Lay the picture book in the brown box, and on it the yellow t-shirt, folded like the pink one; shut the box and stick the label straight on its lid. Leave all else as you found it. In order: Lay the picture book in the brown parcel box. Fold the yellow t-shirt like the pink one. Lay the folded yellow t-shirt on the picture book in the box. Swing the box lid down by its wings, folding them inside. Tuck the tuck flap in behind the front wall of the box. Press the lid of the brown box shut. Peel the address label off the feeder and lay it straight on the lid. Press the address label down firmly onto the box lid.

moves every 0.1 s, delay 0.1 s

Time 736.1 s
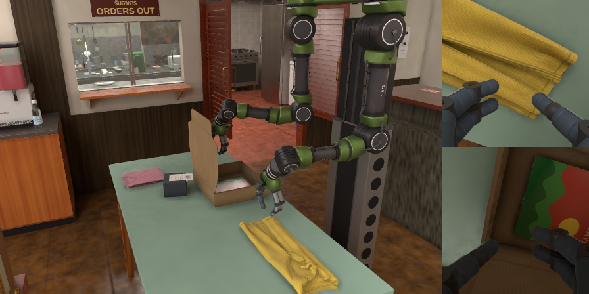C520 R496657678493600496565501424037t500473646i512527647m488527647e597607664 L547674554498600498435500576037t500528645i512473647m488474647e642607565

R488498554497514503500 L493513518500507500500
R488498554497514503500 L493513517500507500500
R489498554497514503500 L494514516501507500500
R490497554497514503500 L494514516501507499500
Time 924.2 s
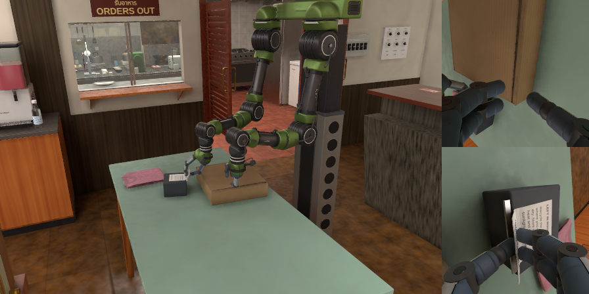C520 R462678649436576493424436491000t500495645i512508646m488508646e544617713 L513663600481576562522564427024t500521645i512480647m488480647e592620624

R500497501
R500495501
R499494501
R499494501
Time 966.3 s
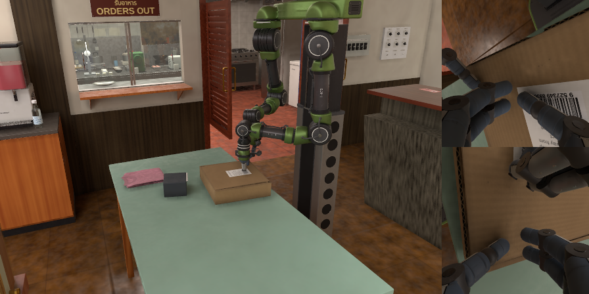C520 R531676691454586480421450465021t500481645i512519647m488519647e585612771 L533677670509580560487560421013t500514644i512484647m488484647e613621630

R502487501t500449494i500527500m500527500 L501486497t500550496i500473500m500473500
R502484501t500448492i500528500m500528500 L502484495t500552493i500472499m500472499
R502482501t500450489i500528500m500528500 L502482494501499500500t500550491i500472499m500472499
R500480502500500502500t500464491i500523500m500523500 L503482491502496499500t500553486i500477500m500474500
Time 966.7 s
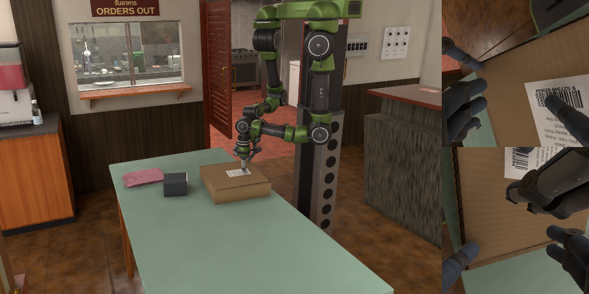C520 R531671692455587480421450464117t500422639i512556648m488556648e585612771 L533670669509580559487560421096t500561642i512447647m488448647e613621630

R498479504499500503500t500498504 L504482487504494499500i500482500m500480499
R497480506499500503500t500513509i500510499m500510499 L505484483504493499500t500522492i500488500m500487499
R496482507498500503500t500516509 L504483482505494499500t500497503i500492499
R496483508499500503500 L505484481504494499500t500481512
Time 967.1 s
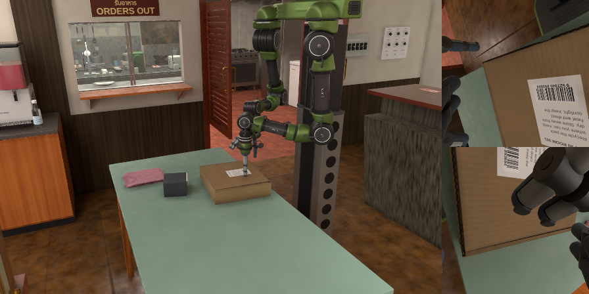C520 R530664693452585479422448465126t500419643i512572647m488572647e587610773 L534665665506578563492563423126t500598632i512428647m488427646e617621630

R496485510499500503500m500501500 L505484481503494499500t500480512i500499500
R495485510499500503500 L505485480503494500500t500485508
R495486511499500503500 L505486480503495500500
R495487511 L505487479503495500500
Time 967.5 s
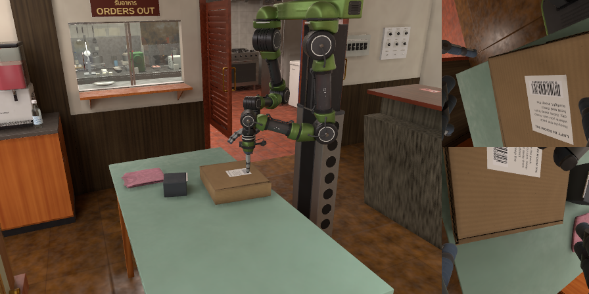C520 R528658697449583477424444466126t500425645i512574646m488574647e591608774 L535659658501575566499566425126t500577645i512426647m488426646e620621631

R495487511499500502500 L505488479503494500500
R494488511499500503500 L505488478503493500500
R494489511 L505489478503492500500
R494490511499501503500 L506490478503491500500
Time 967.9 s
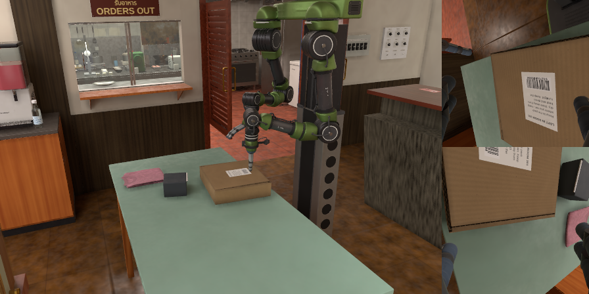C520 R526654701447581476426442466126t500425645i512574646m488574647e597606774 L537654650496572569505569428126t500576645i512426647m488426646e622620634

R493490512 L506491478503491500500
R493490513499500502500 L506491477503491501500
R492491513499500502500 L505491477503492501500
R492492512 L506492477502492501500
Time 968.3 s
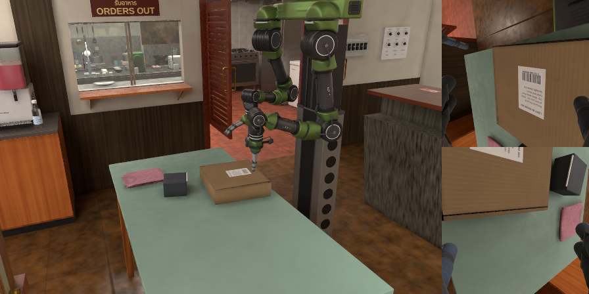C520 R524651704445580475427440467126t500425645i512574646m488574647e604605771 L538652644488570571511572431126t500576645i512426647m488426646e624620637

R492493513500500502500 L506493477502493500500
R492493513500500502500 L506493477502493500500
R492493513499500502500 L505493477503493500500
R492493513499500502500 L505494477502493500500
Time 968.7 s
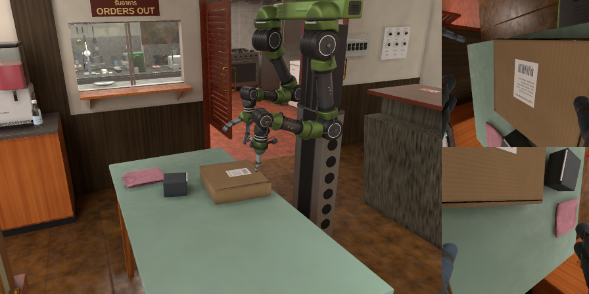C520 R520648709444579475428438468126t500425645i512574646m488574647e610604765 L540649635481567572517574435126t500576645i512426647m488426646e624619640

R492493514499500502500 L505494476502493500500
R492494513 L505494478502493501500
R493495512500500502500 L505495479502494501500
R494496510 L504496483502495500500
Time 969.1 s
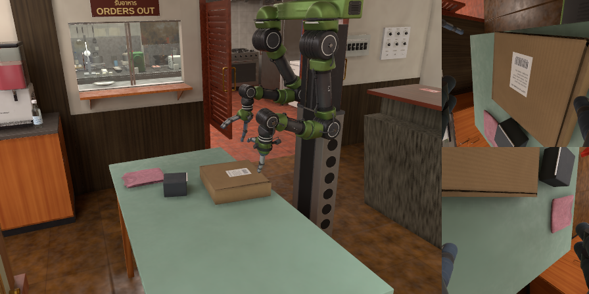C520 R518646713442577474429437468126t500425645i512574646m488574647e616603756 L542647628475565572521576438126t500576645i512426647m488426646e622620643

R495497508 L503497486501496500500
R496498506 L502498491
R498499503
hold
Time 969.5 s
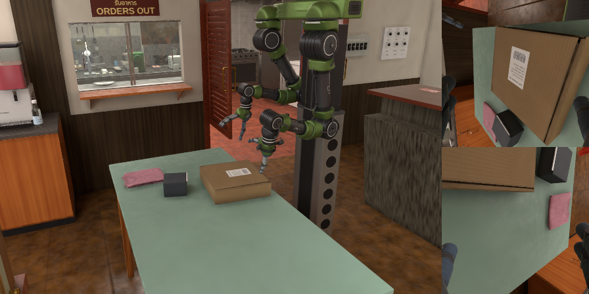C520 R516645716442577474430436468126t500425645i512574646m488574647e617603752 L543646623472564571524577440126t500576645i512426647m488426646e621620643

hold
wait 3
R500500501
L499500500
hold
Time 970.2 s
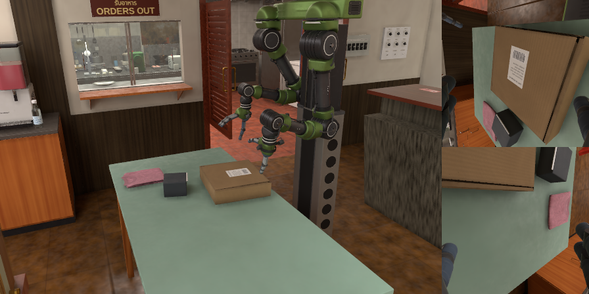C520 R516645716441577474430436468126t500425645i512574646m488574647e617603752 L543646623472564571524577440126t500576645i512426647m488426646e621620643

hold
hold
hold
hold
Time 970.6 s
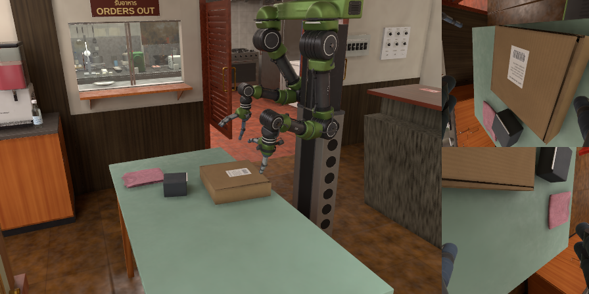C520 R516645716441577474430436468126t500425645i512574646m488574647e617603752 L542646623472564571524577440126t500576645i512426647m488426646e620620643

hold
hold
hold
hold
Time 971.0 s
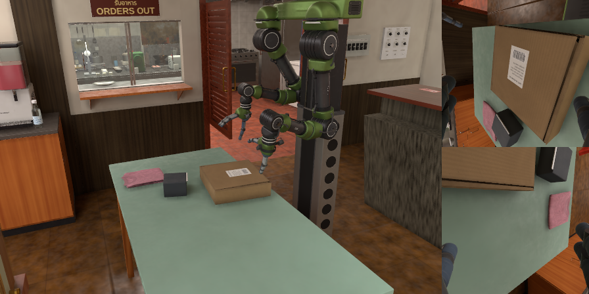C520 R516645716441577474430436468126t500425645i512574646m488574647e617603752 L542646623472564571524577440126t500576645i512426647m488426646e620620643

hold
hold
hold
hold
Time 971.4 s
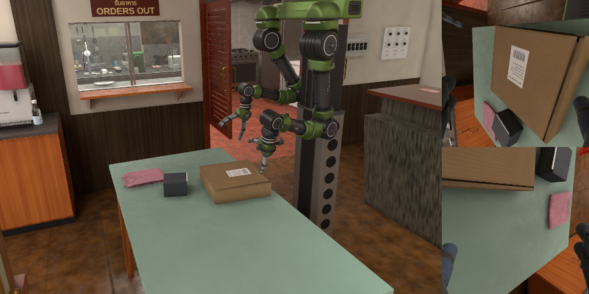C520 R516645716441577474430436468126t500425645i512574646m488574647e617603752 L542646623472564571524577440126t500576645i512426647m488426646e620620643

done
